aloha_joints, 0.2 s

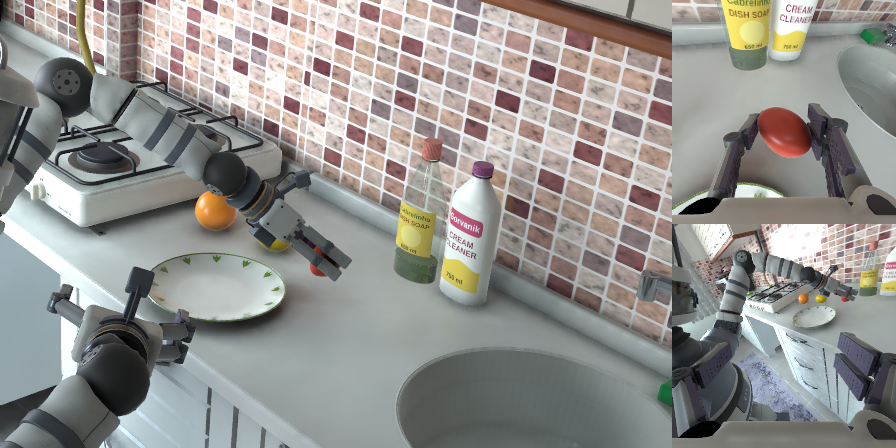R joints 152 81 77 126 -13 -51 148, 277 -108 244, 3 97 -23, 95 -10 -29, 120. L joints 167 30 8 95 99 12 66, 603 337 83, 77 1 -63, 17 -97 19, 59. Torso joints 404. Camera 285 -1202 878, 19 89 -42, 98 -16 10
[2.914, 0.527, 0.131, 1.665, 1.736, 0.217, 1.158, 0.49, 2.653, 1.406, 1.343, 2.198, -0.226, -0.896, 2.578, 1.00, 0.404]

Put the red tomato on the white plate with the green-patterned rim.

[2.952, 0.666, 0.220, 1.765, 1.505, 0.370, 1.291, 0.46, 2.651, 1.403, 1.340, 2.201, -0.230, -0.891, 2.580, 1.00, 0.405]
